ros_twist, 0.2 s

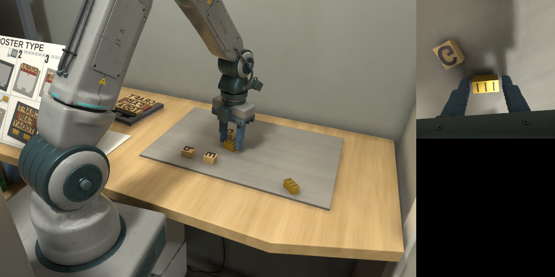R 464 -199 35, 0 0 -100, -46 -89 0, 45. Base. Camera -306 -354 503, 83 24 -51, 28 -96 2

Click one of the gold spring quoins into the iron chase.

twist: {linear: {x: 0.000, y: 0.000, z: -0.002}, angular: {x: 0.00, y: 0.00, z: 0.00}}
gripper: {position: 0.040}
cmd_vel: {linear: {x: 0.000, y: 0.000}, angular: {z: 0.00}}
